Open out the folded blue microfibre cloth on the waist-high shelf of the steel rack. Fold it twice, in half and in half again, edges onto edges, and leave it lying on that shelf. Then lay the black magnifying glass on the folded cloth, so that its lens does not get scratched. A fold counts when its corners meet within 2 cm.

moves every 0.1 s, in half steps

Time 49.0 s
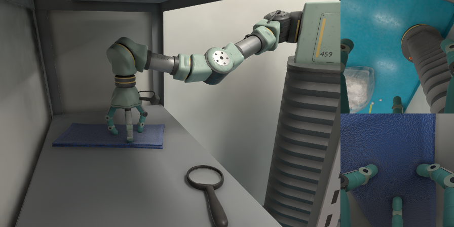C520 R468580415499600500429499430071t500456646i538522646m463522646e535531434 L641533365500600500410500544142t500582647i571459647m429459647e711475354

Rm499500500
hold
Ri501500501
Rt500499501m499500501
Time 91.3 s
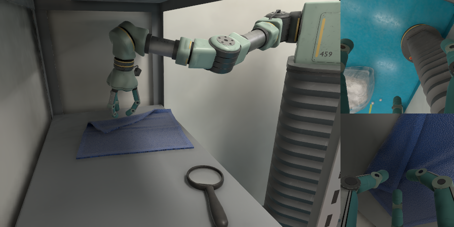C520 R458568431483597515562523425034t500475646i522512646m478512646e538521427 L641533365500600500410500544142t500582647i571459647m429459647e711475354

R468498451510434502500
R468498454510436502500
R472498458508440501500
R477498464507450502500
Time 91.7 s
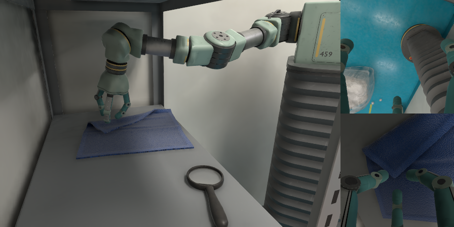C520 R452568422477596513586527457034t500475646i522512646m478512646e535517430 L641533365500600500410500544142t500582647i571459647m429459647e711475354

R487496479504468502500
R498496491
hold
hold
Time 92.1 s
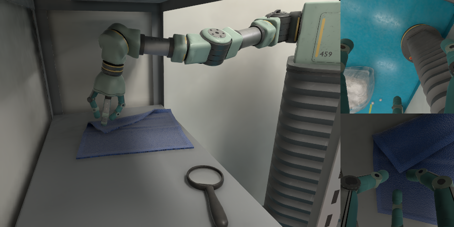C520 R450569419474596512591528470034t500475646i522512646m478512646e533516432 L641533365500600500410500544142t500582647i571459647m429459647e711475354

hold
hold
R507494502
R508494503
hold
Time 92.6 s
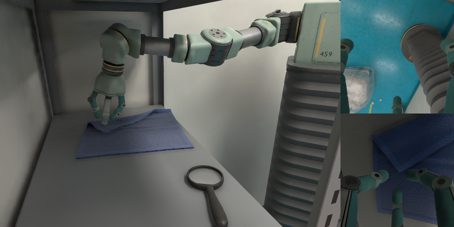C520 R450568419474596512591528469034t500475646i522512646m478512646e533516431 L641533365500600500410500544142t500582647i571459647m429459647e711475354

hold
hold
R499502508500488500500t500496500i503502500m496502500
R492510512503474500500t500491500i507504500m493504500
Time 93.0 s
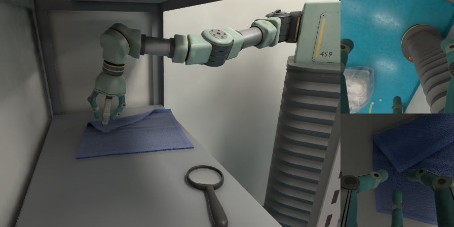C520 R450569419474596511592528473038t500473646i523513646m477513646e534516431 L641533365500600500410500544142t500582647i571459647m429459647e711475354

R486516517503462500500
R483518517503458500500
R483518520503456500500
R484520519504458502500i501501500
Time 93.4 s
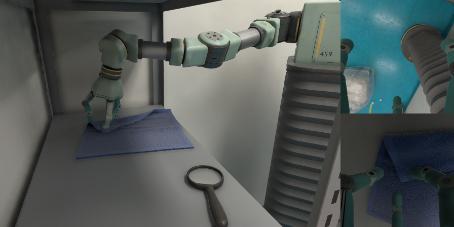C520 R446573422472596506596528498050t500466646i529516646m472516646e532518433 L641533365500600500410500544142t500582647i571459647m429459647e711475354

R489524515503466500500
R493528511503478500500
R500520506
hold
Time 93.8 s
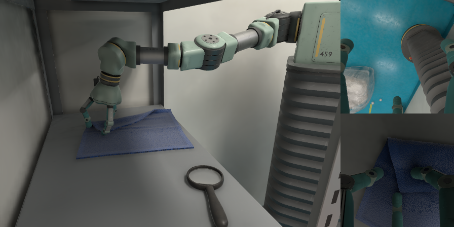C520 R444578424472596504595528511051t500466646i529517646m471516646e530520437 L641533365500600500410500544142t500582647i571459647m429459647e711475354

hold
hold
R507496502t500504500i497498500m503498500
R507496502i496498500
R508496503t500504500i496498500m504498500
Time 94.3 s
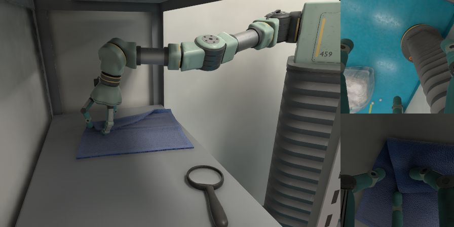C520 R444578423471596504595528511045t500470646i527515647m474515646e530520436 L641533365500600500410500544142t500582647i571459647m429459647e711475354

R508496503t500504500i496498500m504498500
R510496502t500504500i496498500
Rt500504500i496498500m504498500
R508496501t500504500i496498500
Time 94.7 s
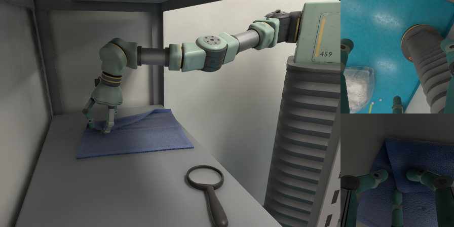C520 R445578424471596504595528511035t500475646i522513647m478513646e531521435 L641533365500600500410500544142t500582647i571459647m429459647e711475354

R508496503t500504500i496497500m503498500
R510498502t500504500i496497500m503498500
Rt500504500i496497500m504498500
R508496501t500504500i495498500m504498500
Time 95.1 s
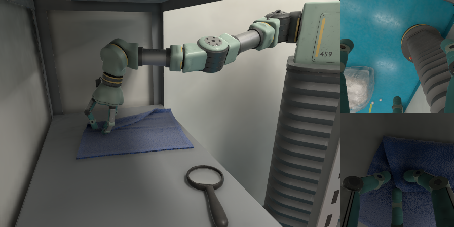C520 R446578424471596504595528511025t500480646i518510647m482511646e532522434 L641533365500600500410500544142t500582647i571459647m429459647e711475354

R508496503t500504500i495498500m504498500
R508496503t500504500i495498500m504498500
R508498503t500504500i495497499m504498500
Rt500504500i495497499m504498500
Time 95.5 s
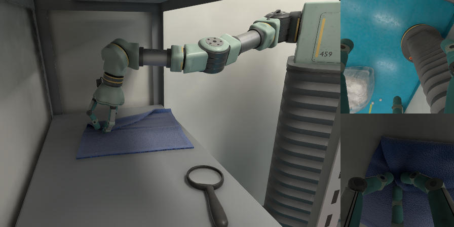C520 R446578424471596504595528511015t500485646i513507647m486508646e533522434 L641533365500600500410500544142t500582647i571459647m429459647e711475354

R508496501t500504500i495497500m504498500
R507496502t500504500m504497500
R510496502t500504500i496498500m504497500
Rt500504500i495497500m505497500
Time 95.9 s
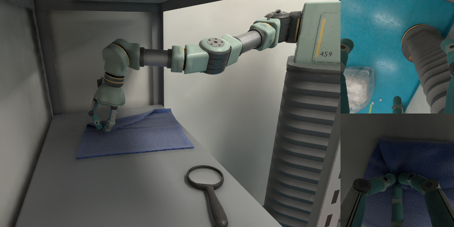C520 R447579424471596504595528511007t500489647i509505647m489506647e534522433 L641533365500600500410500544142t500582647i571459647m429459647e711475354

R506492500t500505500i494497499m505497499
R496474493t500505500i493497499m506497499
R491452484t500506499i496499498m507496498
R486436478t500507499m508496498
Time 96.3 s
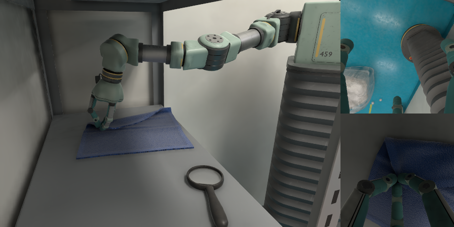C520 R446574422471596504595528511004t500491648i509505649m490505649e532520433 L641533365500600500410500544142t500582647i571459647m429459647e711475354

R489438478t500504498i494497497m506497497
R494456487t500507496i488494494m510494494
R500476494t500510494i484491492m514491491
Rt500512493i483491490m516491490
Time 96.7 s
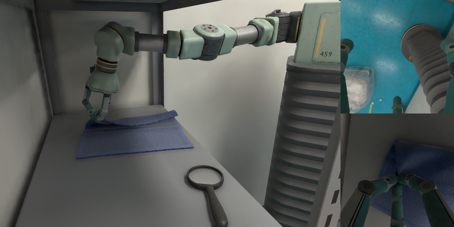C520 R444567419471596504595528511002t500492648i508504648m491505649e529513437 L641533365500600500410500544142t500582647i571459647m429459647e711475354

R504496502498500501500t500512494
R505496503
hold
hold
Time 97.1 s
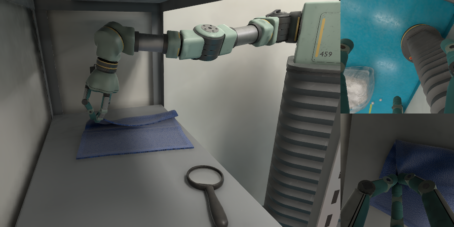C520 R443567419471596503595528511002t500492648i508504648m491505649e529513437 L641533365500600500410500544142t500582647i571459647m429459647e711475354

hold
R506500492490506501500
R506504479481512503500
R505508469471518503500
R504510462467522505500
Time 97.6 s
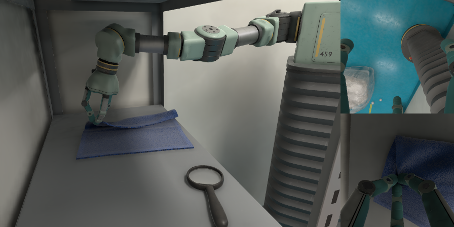C520 R444568415470595496595530503002t500492648i508504648m491505649e530514435 L641533365500600500410500544142t500582647i571459647m429459647e711475354

R503510461467526505500
R505512456468526506500
R505514456471528506500
R505514454472530508500
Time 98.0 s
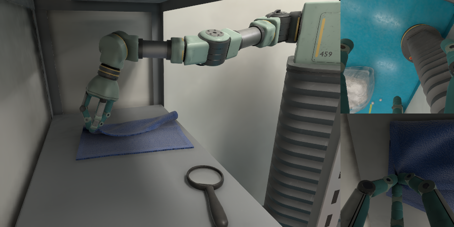C520 R443571407466592483593531481002t500492648i508504648m491505648e533517432 L641533365500600500410500544142t500582647i571459647m429459647e711475354

R503512455475530508500
R503510461480526507500
R505506475485516505500
hold
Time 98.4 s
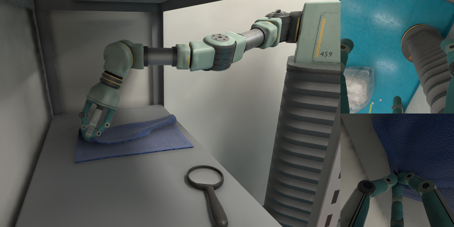C520 R443574399459588477587531462002t500492648i509503648m491505648e536520429 L641533365500600500410500544142t500582647i571459647m429459647e711475354

hold
hold
R503494503i483492491m515492491
R503492503t500503496i491497494m508496494
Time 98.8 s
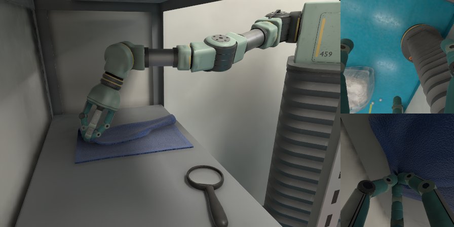C520 R443574399458588476587531461002t500492648i509503648m491505648e537520428 L641533365500600500410500544142t500582647i571459647m429459647e711475354

R503490503t500489499i506505498m494504498
R504488502t500484498i516511498m484510498
R505488503t500479500i518512499m483511499
R505486503
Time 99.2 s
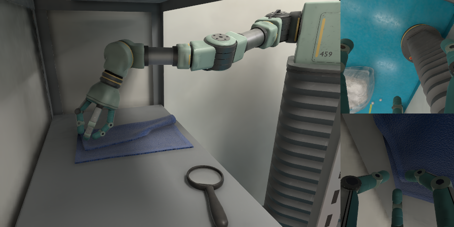C520 R443573399458588476587531461037t500474646i523513646m477513646e537519428 L641533365500600500410500544142t500582647i571459647m429459647e711475354

R505484503t500493500i506504500m494503500
R504476502t500498500
R504456502
R510436505500502500500
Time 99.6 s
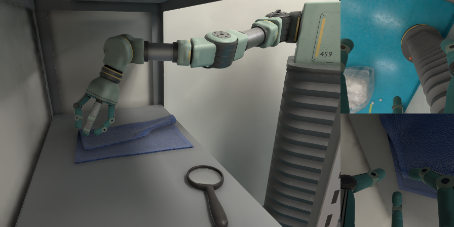C520 R443568399458588476587531461044t500470646i526515646m474515646e537517428 L641533365500600500410500544142t500582647i571459647m429459647e711475354

R531440518502510496500
R558460534505520488500
R579486546510528481500
R585500553512532477500
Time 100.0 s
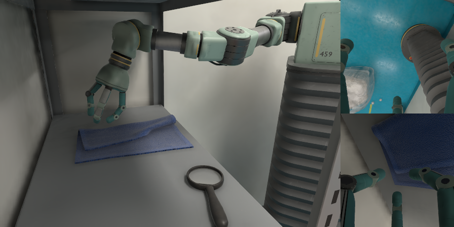C520 R453562405463591484584526452044t500470646i526515646m474515646e543515421 L641533365500600500410500544142t500582647i571459647m429459647e711475354

R588510556513532475500e545502464
R588512556512532474500
R587512555512532474500
R587512555512532474500
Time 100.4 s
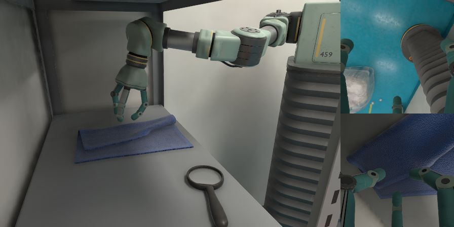C520 R468564415475597497576518437044t500470646i526515646m474515646e552515414 L641533365500600500410500544142t500582647i571459647m429459647e711475354

R587512555512532474500
R585514556512532474500
R577512550512528477500
R565510542510524481500
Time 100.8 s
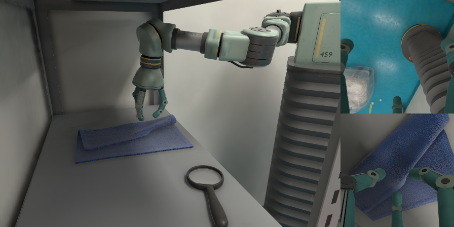C520 R483567425489599507565512425044t500470646i526515646m474515646e558514411 L641533365500600500410500544142t500582647i571459647m429459647e711475354

R542504527505516488500
hold
hold
hold
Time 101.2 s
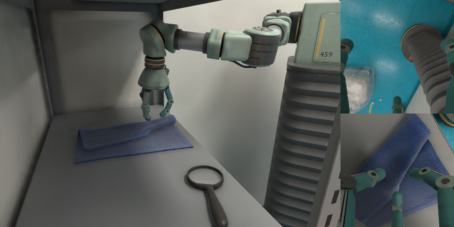C520 R486568427494599509562511422044t500470646i526515646m474515646e559514410 L641533365500600500410500544142t500582647i571459647m429459647e711475354

hold
hold
R500498503
R498498501
hold
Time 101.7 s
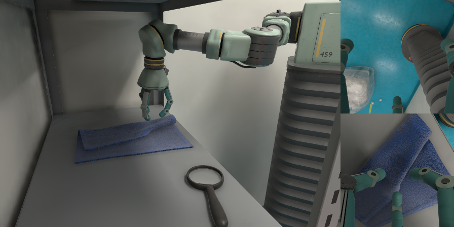C520 R486568427494599509562511422044t500470646i526515646m474515646e559514410 L641533365500600500410500544142t500582647i571459647m429459647e711475354

hold
hold
R516512510501498502500t500503500i497498500m503499500
R530524516501496502500t500504500m503498500
R541536520501494502500i496498500m503498500
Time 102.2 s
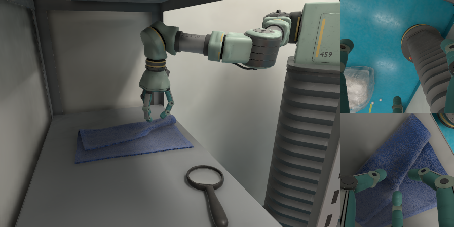C520 R488570428493599509563511423040t500472646i524514646m476514646e561516409 L641533365500600500410500544142t500582647i571459647m429459647e711475354

R541536520503496500500t500501500i499499500m501499500
R530538514503496500500t500504499i494497498m506497498
R518534508t500501500i499499500m501500500
R507522505t500503499i495497499m504498499
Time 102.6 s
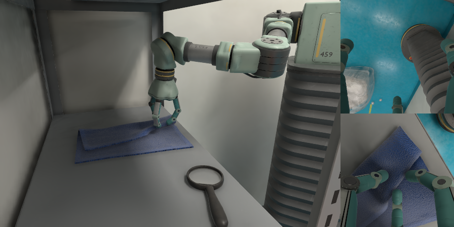C520 R493577430493599510565513425032t500475646i520512645m479512645e566522408 L641533365500600500410500544142t500582647i571459647m429459647e711475354

Rt500500501i500500501m499500501
Rt500503499i496498499m504498499
Rt500507498i492496497m508495497
Rt500506498i494496497m507496497
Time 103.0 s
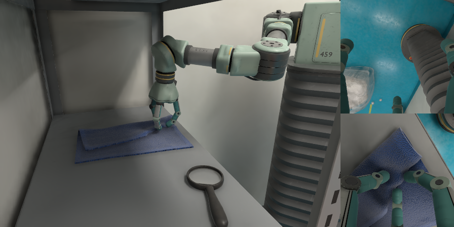C520 R494579431493599510565513425024t500478645i516510645m483510645e566523408 L641533365500600500410500544142t500582647i571459647m429459647e711475354

Rt500502500i498499500m503499500
Ri501501501m499501501
Ri501501501
R501498502t500504499i496498499m504498499
R501500502t500506498i494496497m506496497
Ri494496497m506496497
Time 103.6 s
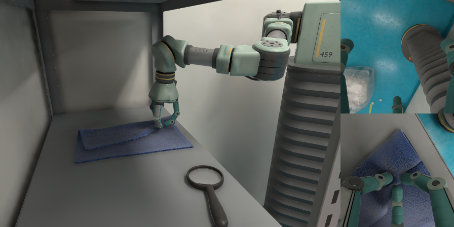C520 R494579431493599510565513425013t500484644i511507643m488507643e566523408 L641533365500600500410500544142t500582647i571459647m429459647e711475354

Rt500504499i495497498m505497498
hold
Rm502499500
Rt500503499i497498499m502499500
hold
Rm502498499
Rt500503499m503498499
Ri497498499
hold
Rt500504499i497497499
hold
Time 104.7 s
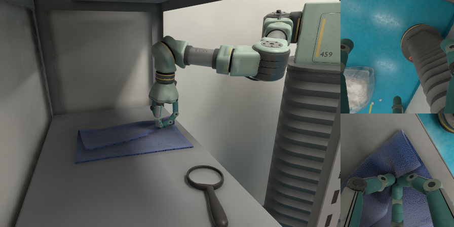C520 R494579431493599510565513425004t500487644i507505643m492505643e566523408 L641533365500600500410500544142t500582647i571459647m429459647e711475354

Ri496497498m503498499
R501496502t500505499
R503478495t500505498m504498498
R507456486i495497498m504497498
R509440479t500505498
R511440480i495496497
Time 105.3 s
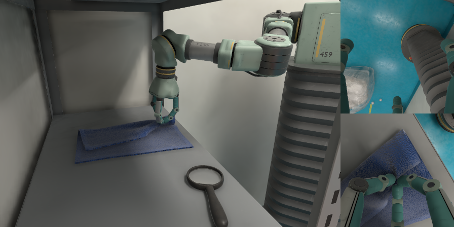C520 R494573428493599510565513425004t500488645i507505644m493505643e567519407 L641533365500600500410500544142t500582647i571459647m429459647e711475354

R508456485m505497498
Rt500506498
hold
Ri495496497m505496497
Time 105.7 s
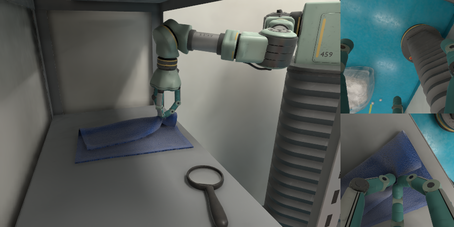C520 R495568426493599510565513425003t500488645i507505644m493505644e568515406 L641533365500600500410500544142t500582647i571459647m429459647e711475354

Rt500506497i494495497
Rm506496497
hold
R501496502498502501500t500507497
R505496490496510498500
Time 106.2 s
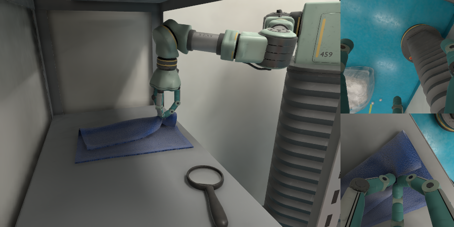C520 R495568426493599510564512424003t500488646i506505644m493505644e568515406 L641533365500600500410500544142t500582647i571459647m429459647e711475354

R509496477490520495500
R516496463488528492500
R518496456487532490500
R519502452488536492500
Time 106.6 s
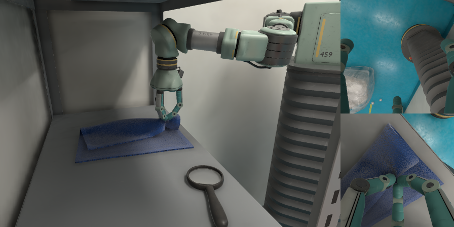C520 R498568419499600504551504414003t500488646i507505644m493505644e568514405 L641533365500600500410500544142t500582647i571459647m429459647e711475354

R519510449490538495500m506495496
R518518450493536498500i493495496
R518520456496532498500
R512514471499520498500
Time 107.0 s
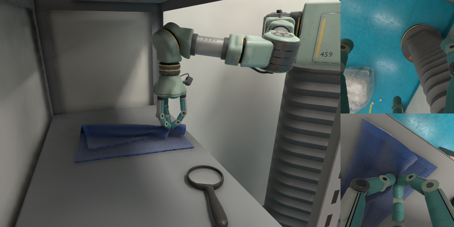C520 R501571410501600500531500405003t500488646i507505644m494505644e570517405 L641533365500600500410500544142t500582647i571459647m429459647e711475354

hold
hold
hold
hold
hold
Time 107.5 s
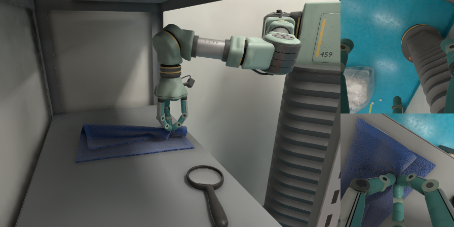C520 R501572409501600500529500404003t500488646i507505644m494505644e570518405 L641533365500600500410500544142t500582647i571459647m429459647e711475354

hold
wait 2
R501484502
R500472500
R501474502
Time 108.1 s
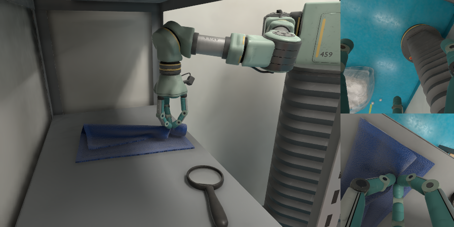C520 R501569409501600500529500404003t500488646i507505644m494505644e570517405 L641533365500600500410500544142t500582647i571459647m429459647e711475354

R500488506
R499506511
R497516515
R499516511
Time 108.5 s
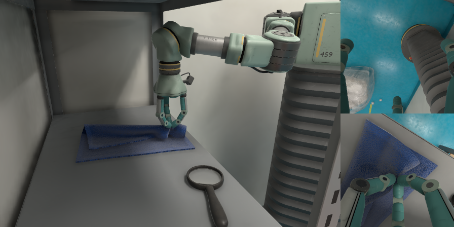C520 R500570411501600500529500404003t500488646i507505644m494505644e570517405 L641533365500600500410500544142t500582647i571459647m429459647e711475354

hold
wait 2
Ri493495496
R501496502t500500499i500499499m498499499
R501494502t500488501i513507502m486506502
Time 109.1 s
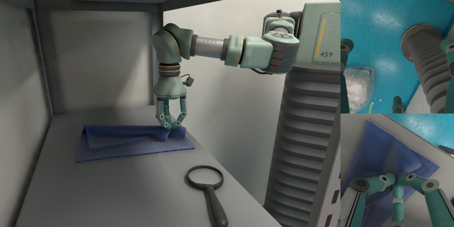C520 R500571411501600500529500404005t500487646i508505645m493505644e570518405 L641533365500600500410500544142t500582647i571459647m429459647e711475354

Rt500480501i521511502m478511503
R501492504t500481501i520511502m480511503
R503492503m488507501
R501488502t500496500e497492500
